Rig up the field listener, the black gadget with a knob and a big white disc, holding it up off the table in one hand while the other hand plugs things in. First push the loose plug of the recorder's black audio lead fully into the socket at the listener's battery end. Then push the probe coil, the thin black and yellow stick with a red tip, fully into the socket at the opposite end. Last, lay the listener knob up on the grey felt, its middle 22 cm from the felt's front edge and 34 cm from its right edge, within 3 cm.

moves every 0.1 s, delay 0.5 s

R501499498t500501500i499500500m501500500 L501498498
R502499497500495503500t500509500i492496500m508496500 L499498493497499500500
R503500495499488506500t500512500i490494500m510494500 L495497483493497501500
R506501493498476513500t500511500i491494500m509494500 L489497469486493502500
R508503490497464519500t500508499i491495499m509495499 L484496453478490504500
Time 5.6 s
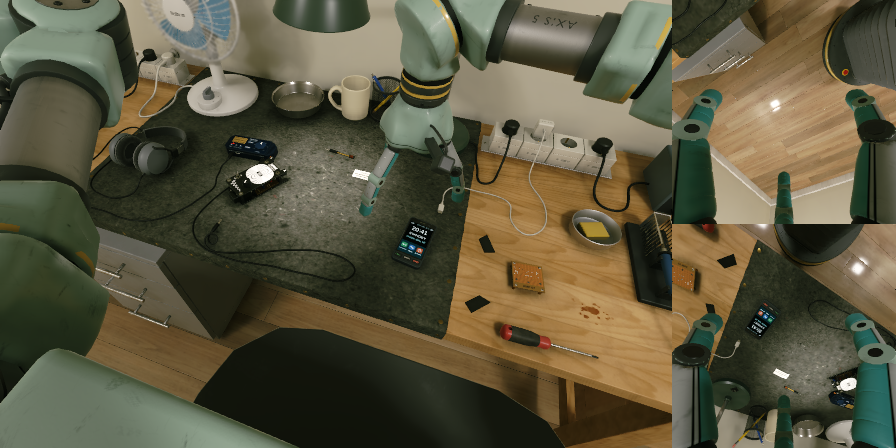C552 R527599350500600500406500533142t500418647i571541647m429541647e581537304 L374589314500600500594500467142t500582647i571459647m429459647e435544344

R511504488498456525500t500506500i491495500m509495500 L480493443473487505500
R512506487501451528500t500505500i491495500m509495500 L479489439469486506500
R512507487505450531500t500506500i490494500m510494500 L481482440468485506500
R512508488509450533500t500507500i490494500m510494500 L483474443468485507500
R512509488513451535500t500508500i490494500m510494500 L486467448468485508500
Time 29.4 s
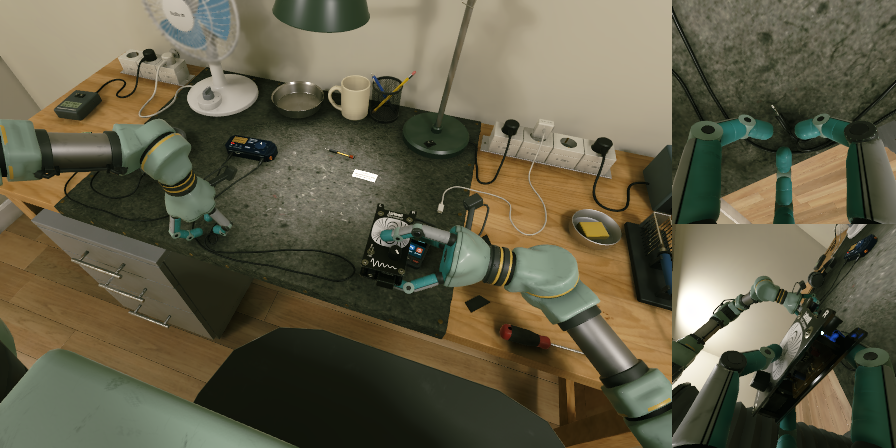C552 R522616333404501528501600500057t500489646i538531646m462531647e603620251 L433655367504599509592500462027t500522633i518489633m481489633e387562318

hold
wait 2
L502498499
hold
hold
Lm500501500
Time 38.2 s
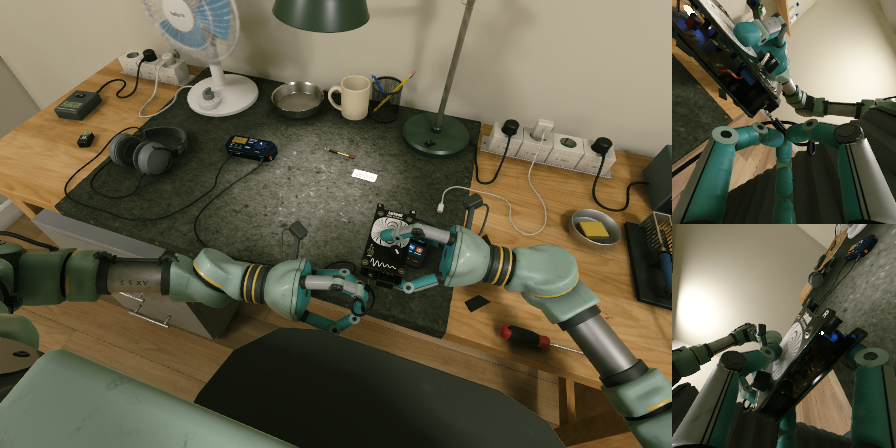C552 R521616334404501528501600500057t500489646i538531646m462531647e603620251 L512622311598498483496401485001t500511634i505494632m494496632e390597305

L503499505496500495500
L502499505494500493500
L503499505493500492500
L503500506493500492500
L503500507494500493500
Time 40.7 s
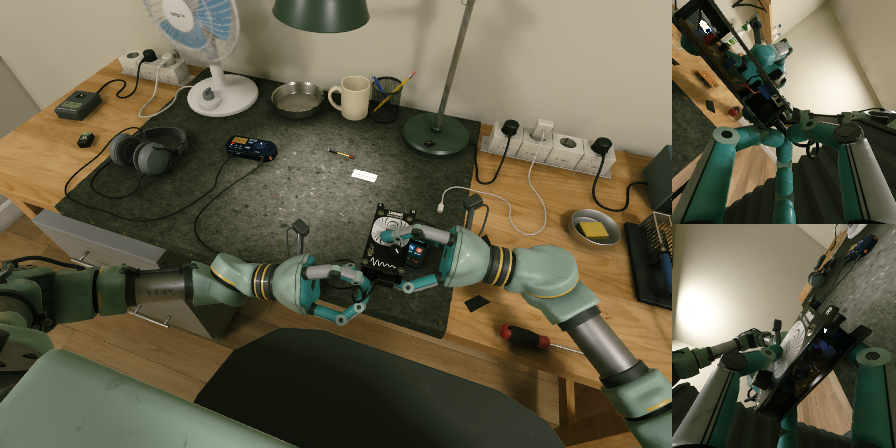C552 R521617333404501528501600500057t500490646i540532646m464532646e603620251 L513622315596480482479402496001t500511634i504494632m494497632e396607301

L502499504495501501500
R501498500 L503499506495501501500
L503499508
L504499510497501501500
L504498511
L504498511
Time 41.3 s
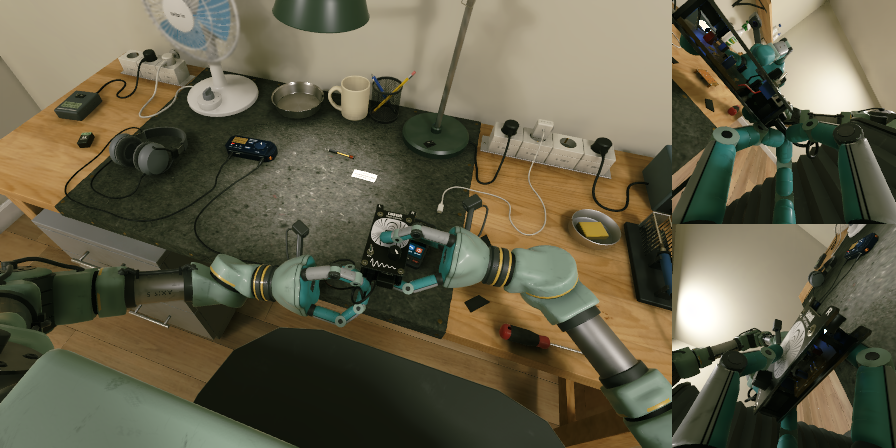C552 R521617334404501528501600500057t500490646i540532646m464532646e603620251 L513622315596479482479402499001t500511634i504494633m494497632e396607301

hold
hold
L501498505
L501498503
L499499498
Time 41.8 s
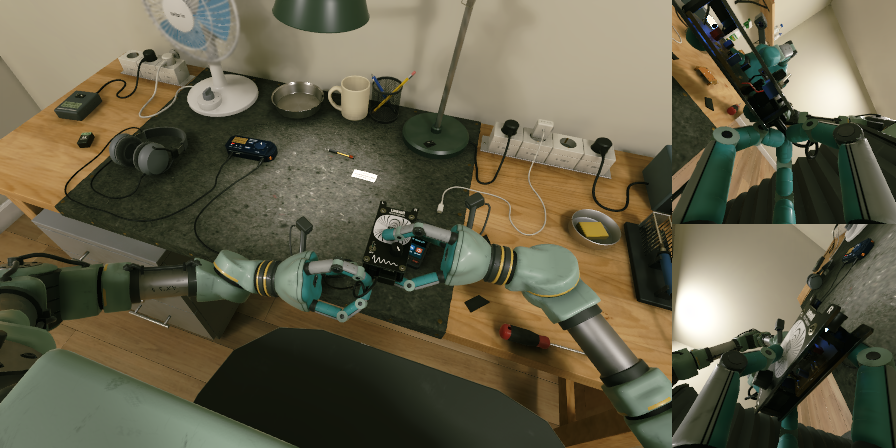C552 R522616335404501529501600501057t500490646i542532646m466533646e603620251 L514622317596479481480402503001t500511634i504494632m493497632e397607303

L498499494501499500500
L497499491
L497499490501499500500
hold
L499499494501500500500
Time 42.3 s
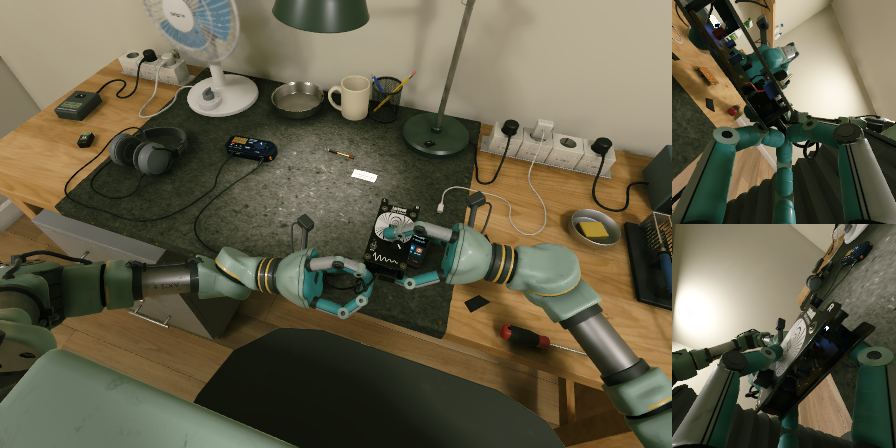C552 R522616335404501529501600501057t500490646i543532646m467533646e603620251 L514622317596480482480402503001t500511634i504494632m493497632e398607303

hold
hold
hold
Li486511486
L500499498t500490492i491508490m510506490
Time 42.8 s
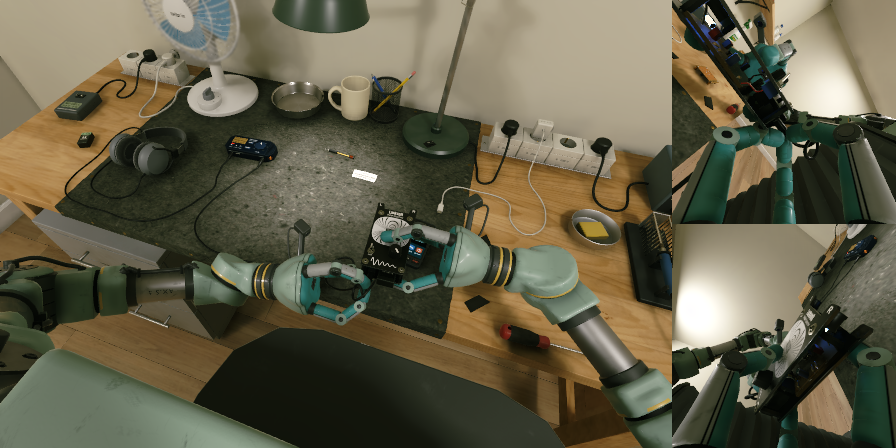C552 R521617333404501528501600500057t500491645i541532646m465532646e603620251 L513622315596480483480402502001t500511634i504494632m494497632e396607301

Lt500498496i501503497m501500497
Lt500504499i509498500m493496500
Lt500505499m492495501
Lt500505500i507498501
Li504499501m497498501
Lt500501500
Lt500499500
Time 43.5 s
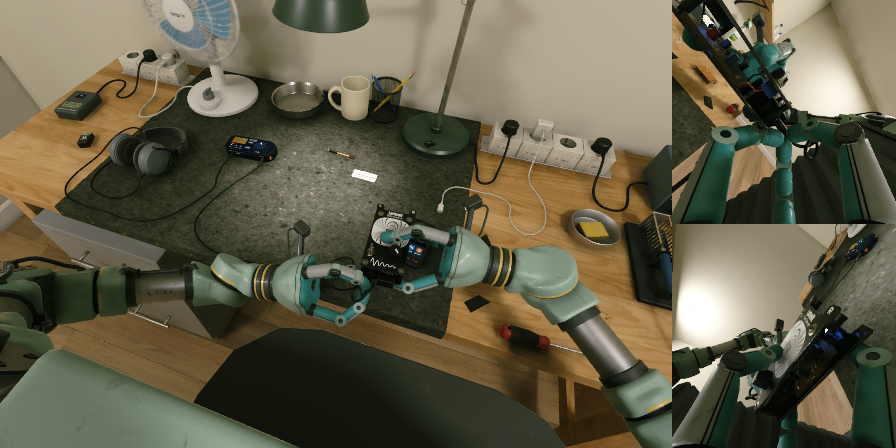C552 R521617334404501528501600500057t500491645i541533646m465532646e603620251 L513622315596480482480402501004t500512632i507493632m493496631e396607301

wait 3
L500499500
hold
L498499501
L494499501
L488499502
L482499502500500502500
L478497503501500504500
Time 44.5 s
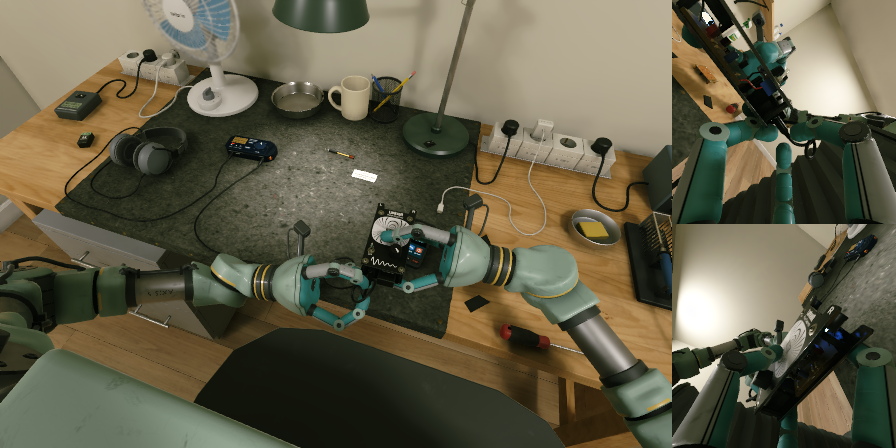C552 R522617334404501528501600500057t500491645i541533646m465532646e603620251 L513622315596480482480402501016t500516632i513492633m486492633e396607301

L474492504503500511500
L472486505506499517500
L469482505508499524500
L468479505508499528500
L470478509506497530500
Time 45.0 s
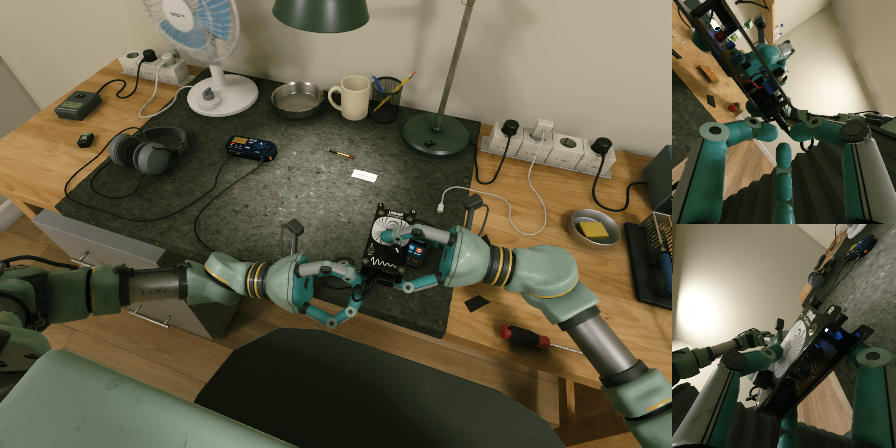C552 R521617334404501528501600500057t500491645i541533646m465532646e603620251 L509622316597481482481402501016t500516632i514492633m486492633e393604301

L473479515502495530500
L480481522497491528500
L486483526493488525500
L490485529490486523500
L492486529490484521500
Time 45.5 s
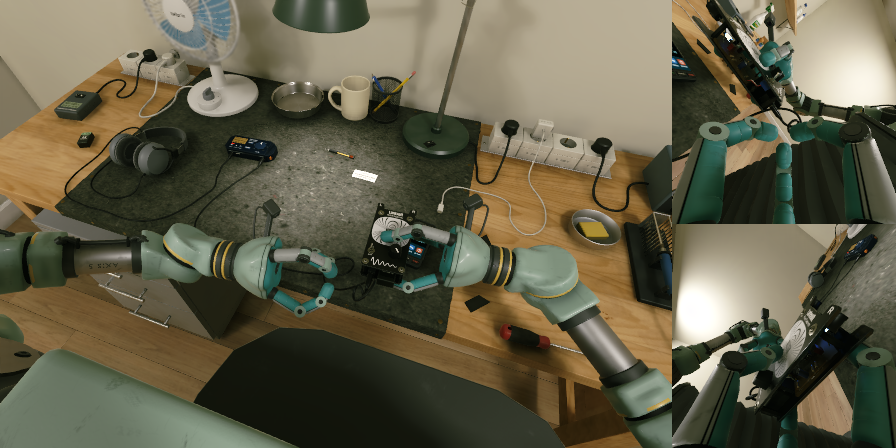C552 R522617334404501528501600500057t500491645i541533646m465532646e603620251 L497617319597514483513401493016t500516632i514492633m486492633e381583303

L493486530489483520500e505461515
L494486530490482520500
L494486531490481520500
L494486533490479521500
L493485537490476522500
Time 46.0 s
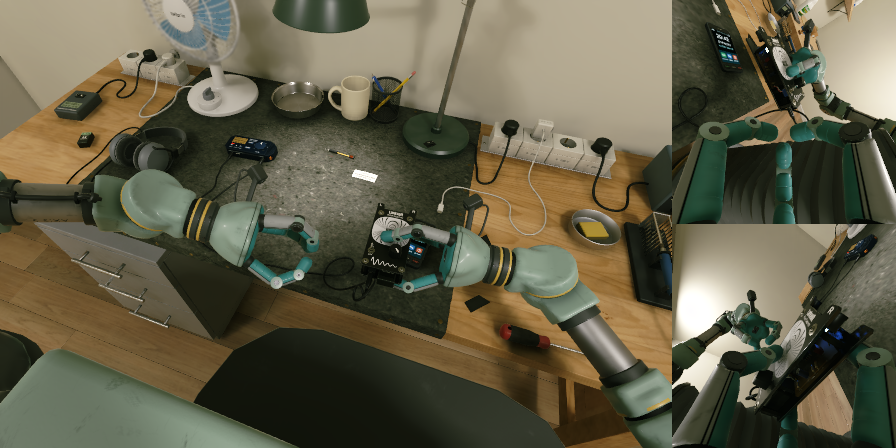C552 R522617334404501528501600500057t500491645i541533646m465532646e603620251 L492613328591541493542409504016t500516632i514492633m486492633e377563307

L493484541490472524500
L492483544491469524500
L493483545492466524500
L493482545493465523500
L493482544495464523500
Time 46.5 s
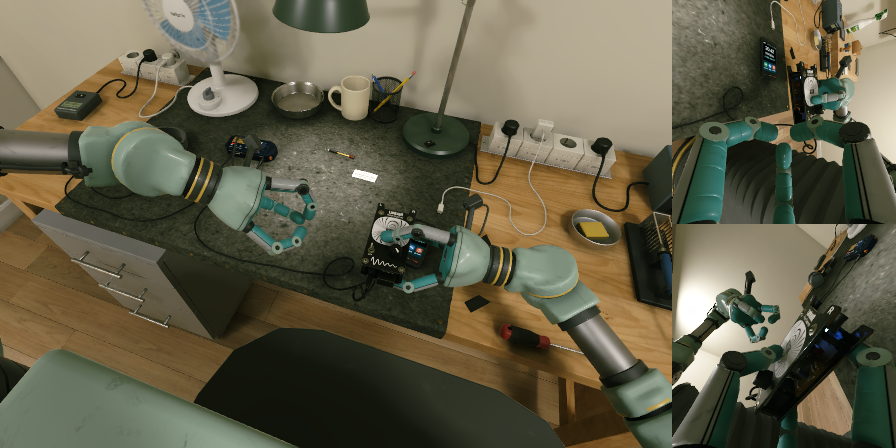C552 R522617334404501528501600500057t500491645i541533646m465532646e603620251 L489609340577563505560425527016t500516632i514492633m486492633e380551312

L493483544497464522500e547465532
L493483543499464521500e551462530
L494485539500467519500e551466527
L495487533501472516500
L497490523501480511500
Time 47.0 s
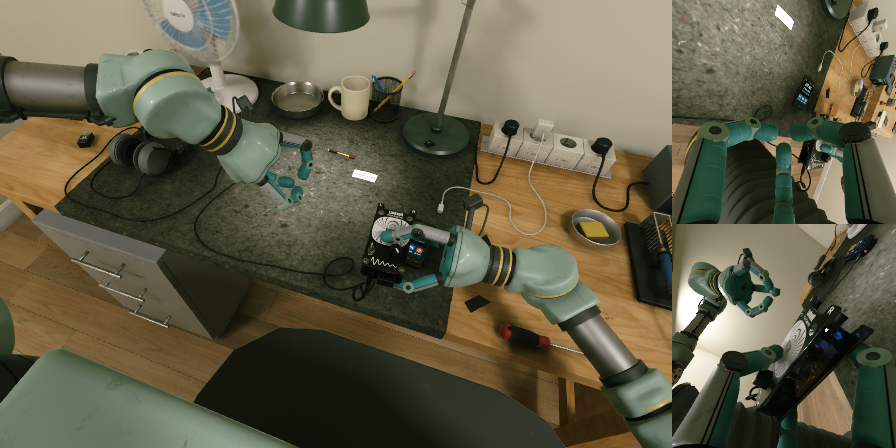C552 R522617334404501528501600500057t500491645i541533646m465532646e603620251 L485604357548584523561449560016t500516632i514492633m486492633e391540322

L498494512501488507500
L499496505
hold
hold
L500499499500500500500
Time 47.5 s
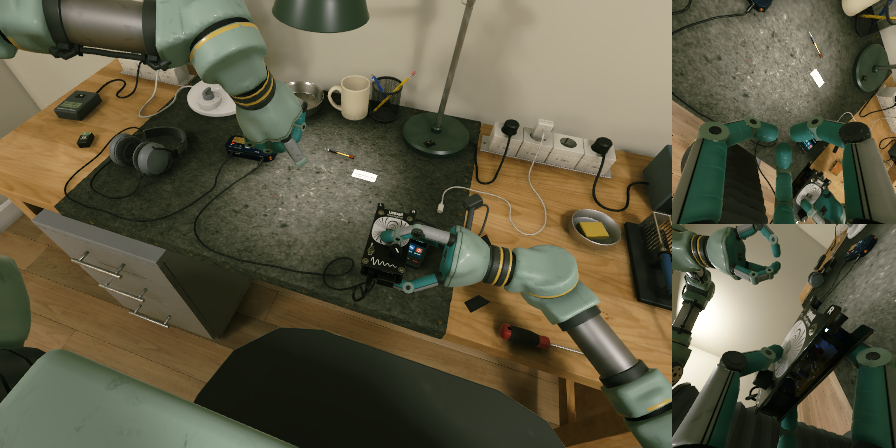C552 R521617333404501528501600500057t500491645i541533646m465532646e603620251 L481600372516592535543462582016t500516632i514492633m486492633e406529331

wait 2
Re499504501 L501501498e502504501
R500497499 L501504498e502507501
Re501509503 L501509498e502511501
Re503510504 L500512498e502515501
Re505511505 L500516499e502518501
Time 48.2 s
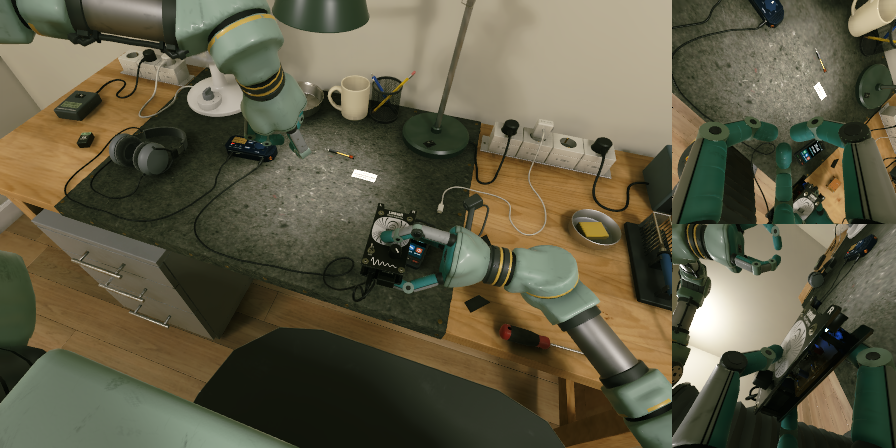C552 R521617333404501528501600500057t500491645i541533646m465532646e603620251 L481599374511593536540463584016t500516632i514492633m486492633e409528332

Re506513506 L500519499e502522501
Re507515507 L500522499e502525501
Re507517507 L500524499e502527501
Re508518508 L500526498e502529501
Re508518509 L500528498e502530501
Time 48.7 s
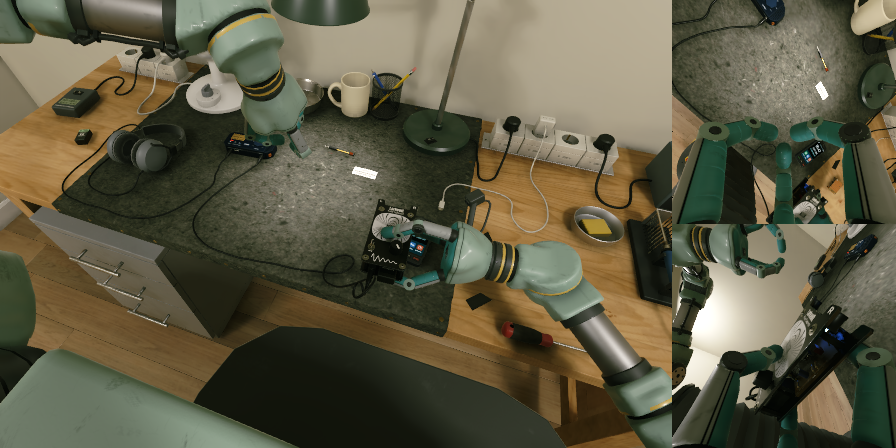C552 R521612332404501527501600500057t500491645i541533646m465532646e604619251 L480599372511593536539463584016t500516632i514492633m486492633e408527330

Re508518509 L500529498e502531501
Re507518510 L500529499e502531501
Re507518510 L500529499e502531501
Re507518510 L500528499e502531501
Re507517510 L500527499e502530501
